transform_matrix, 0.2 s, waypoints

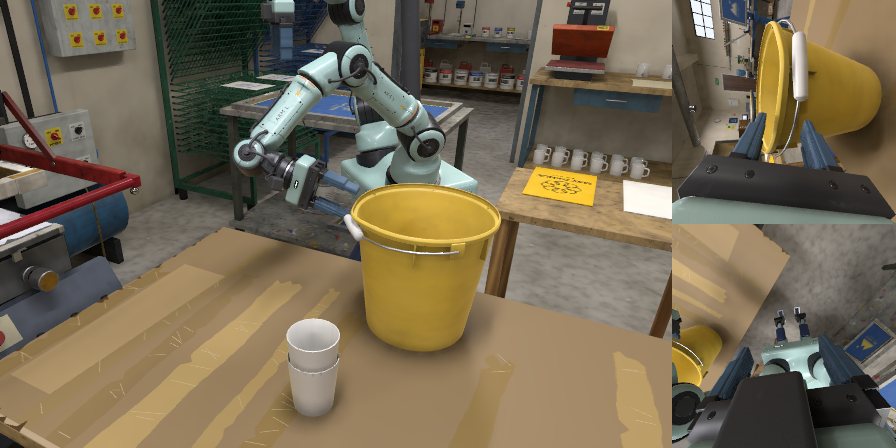R 297 20 498, 0 0 -100, 0 -100 0, 94. L 264 453 257, -78 55 -30, 23 -20 -95, 49. Camera 589 1320 639, -30 -86 -42, -95 32 2
right matrix: 1.000 0.001 0.000 0.297 0.001 -1.000 0.000 0.020 0.000 0.000 -1.000 0.498; gripper: 0.094
left matrix: 0.587 0.227 -0.777 0.264 0.809 -0.201 0.552 0.453 -0.031 -0.953 -0.302 0.257; gripper: 0.049

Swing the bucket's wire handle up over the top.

left matrix: 0.587 0.228 -0.777 0.255 0.809 -0.201 0.552 0.460 -0.030 -0.953 -0.303 0.259
